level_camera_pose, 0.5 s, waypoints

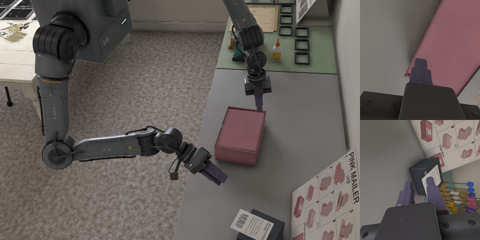R 34 991 755, 74 55 -39, 42 -83 -37, 26. L 209 985 1078, 8 97 -21, -99 9 4, 0. Base. Camera 1131, -7 68 73, 99 10 0
R508748439574555461542417463026 L552746520508597479401509504000 B500500500

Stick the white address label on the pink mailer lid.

R507750419574547452539412474026 L548746527512598481403516518000
